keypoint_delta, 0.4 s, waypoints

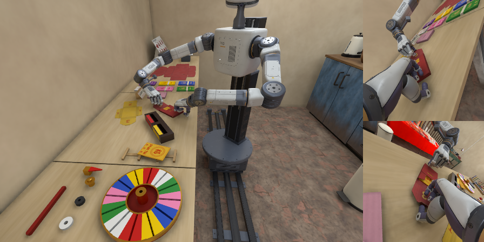R -177 526 1018, 12 99 -11, 71 -16 -69, 19, tips 17 23 106, 17 70 107, 6 43 75, -10 40 66, -21 39 59. L -16 519 891, -19 97 18, 68 26 -69, 12, tips 17 -28 106, 17 -66 108, 6 -43 74, -10 -40 66, -22 -39 60. Base. Camera 525, -2 54 84, 100 4 0

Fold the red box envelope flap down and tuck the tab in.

R506485492505498497498499503t500500500m500500499r500500500l500500500 L499507500505501496499499503t500500500i499498502m500500500r500500499l500500500 B500500500
